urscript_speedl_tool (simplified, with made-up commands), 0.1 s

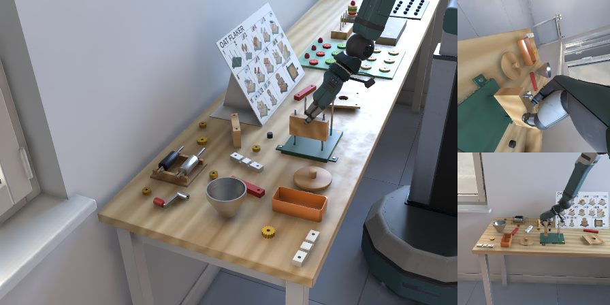R 194 735 1293, -44 86 25, -50 -1 -87, 8, tips 16 30 124, 16 61 126, 6 45 63. Base. Camera 849, -3 54 84, 100 5 0

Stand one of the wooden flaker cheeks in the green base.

speedl(in_tool([0.052, -0.002, 0.093, 0.00, 0.00, 0.00]), a=5)
rq_move(255)
set_thumb([0.000, 0.000, 0.000])
set_index([0.000, 0.000, 0.000])
set_middle([0.000, 0.000, 0.000])
set_base([0.000, 0.000, 0.00])
